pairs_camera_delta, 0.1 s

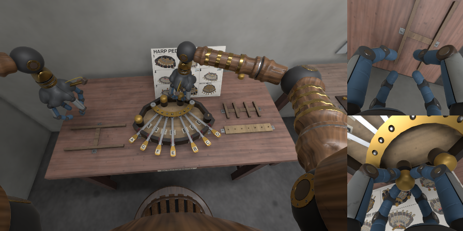R 39 -115 891, -5 50 86, -48 -77 42, 35, tips 0 -27 178, 28 0 178, 1 28 178, -27 1 178. L -459 -26 744, 0 52 85, 93 30 -19, 53, tips 0 36 179, 36 0 178, 0 -36 179, -36 0 179. Base. Head -4 58. Camera 819, 0 -53 -85

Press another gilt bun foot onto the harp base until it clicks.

R: position x=+0 y=+3 z=+5 grip=-15 thumb thumb_x=+0 thumb_y=+23 thumb_z=-13 index index_x=-34 index_y=+0 index_z=-21 middle middle_x=+0 middle_y=-34 middle_z=-21 ring ring_x=+34 ring_y=+0 ring_z=-21 | L: position x=+0 y=+0 z=+0 grip=-1 thumb thumb_x=+0 thumb_y=-1 thumb_z=+0 index index_x=+1 index_y=+0 index_z=+0 middle middle_x=+0 middle_y=+0 middle_z=-1 ring ring_x=-1 ring_y=+0 ring_z=-1 | base forward=+0 left=+0 turn_left=+0.0
